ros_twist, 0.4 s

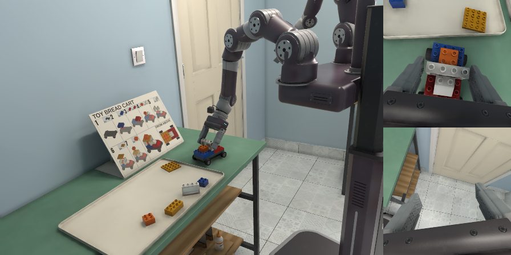R 449 -257 383, 67 14 -73, 53 -78 34, 94. L 432 273 76, -1 64 -77, 100 2 0, 77. Base. Camera -483 1069 611, 74 -58 -35, -64 -76 -9

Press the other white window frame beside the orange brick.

right_twist: {linear: {x: 0.008, y: 0.012, z: -0.005}, angular: {x: 0.02, y: 0.01, z: 0.02}}
right_gripper: {position: 0.054}
left_twist: {linear: {x: -0.002, y: -0.003, z: 0.005}, angular: {x: 0.00, y: 0.00, z: 0.00}}
left_gripper: {position: 0.077}
cmd_vel: {linear: {x: 0.000, y: 0.000}, angular: {z: 0.000}}
